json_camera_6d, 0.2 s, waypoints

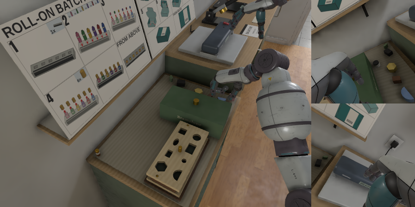R 437 -348 1048, -1 69 72, -78 -46 43, 119, tips 21 -14 152, 30 130 154, 6 130 155. L 283 -38 931, 0 65 76, 93 27 -23, 29, tips 21 -24 153, 22 -93 155, 9 -54 93. Camera 783, -2 -71 -70
{"right": {"position": [0.437, -0.348, 1.048], "rotation": [-0.629, 0.556, -0.543, -0.777, -0.456, 0.434], "gripper": 0.119, "thumb": [0.021, -0.014, 0.152], "index": [0.030, 0.130, 0.154], "middle": [0.006, 0.130, 0.155]}, "left": {"position": [0.283, -0.038, 0.931], "rotation": [0.356, -0.712, 0.605, 0.934, 0.273, -0.229], "gripper": 0.029, "thumb": [0.021, -0.024, 0.153], "index": [0.022, -0.093, 0.155], "middle": [0.009, -0.054, 0.093]}}

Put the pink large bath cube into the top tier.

{"right": {"position": [0.437, -0.349, 1.047], "rotation": [-0.629, 0.557, -0.542, -0.777, -0.451, 0.439], "gripper": 0.119, "thumb": [0.021, -0.014, 0.152], "index": [0.030, 0.130, 0.154], "middle": [0.006, 0.130, 0.155]}, "left": {"position": [0.317, -0.061, 0.968], "rotation": [0.365, -0.707, 0.605, 0.931, 0.274, -0.242], "gripper": 0.030, "thumb": [0.021, -0.024, 0.153], "index": [0.021, -0.093, 0.155], "middle": [0.009, -0.054, 0.092]}}
